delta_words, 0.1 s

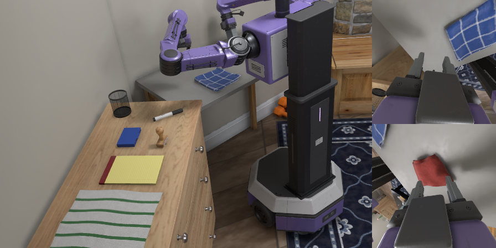R 143 942 2123, 17 90 -41, -33 44 84, 58. L -132 863 1796, -1 100 0, 100 1 -5, 49. Base. Camera 1093, -8 57 82, 99 14 0

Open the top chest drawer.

R right 10 up 24 near 23 tipaway 13 tipleft 5 open 6 L right 1 near 1 B500500500
